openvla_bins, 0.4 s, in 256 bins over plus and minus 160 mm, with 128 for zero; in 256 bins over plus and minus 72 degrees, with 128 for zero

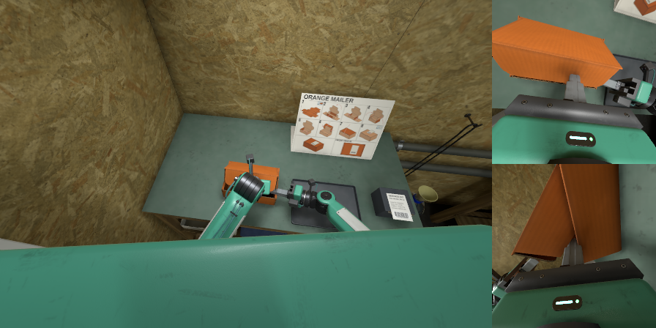R 119 116 832, -90 -16 41, 24 60 76, 0. L 44 80 764, 17 5 98, 98 10 -17, 0. Base. Head -3 58. Camera 852, 0 -54 -84

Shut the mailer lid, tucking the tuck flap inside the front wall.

141 126 116 128 128 128 0 129 127 122 128 128 128 0 128 128 128 128 128
